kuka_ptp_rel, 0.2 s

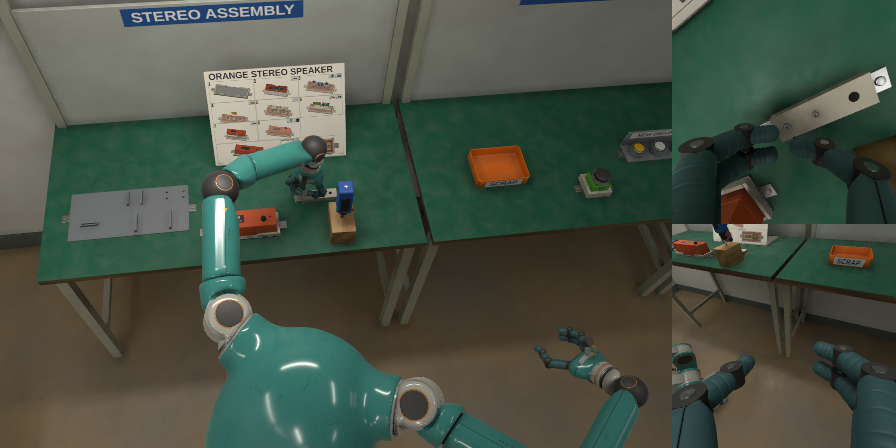R joints 144 132 -123 89 149 -71 6, 428 -506 128, 47 66 -58, 82 -57 0, 62, tips 0 -40 145, 12 39 147, -12 39 147. L joints 123 63 -99 73 -78 80 -55, 628 285 36, 0 10 -99, 2 -99 -10, 10, tips 0 14 129, 12 -13 131, -12 -13 131. Torso joints 346. Base. Camera -320 -147 1591, 49 17 -86, 40 -91 5

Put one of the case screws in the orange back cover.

R: GRIP(62.1)
L: PTP_REL {A1 -0.29, A2 -0.09, A3 -0.03, A4 -0.02, A5 -0.11, A6 -0.29, A7 0.04}
L: GRIP(10.1)
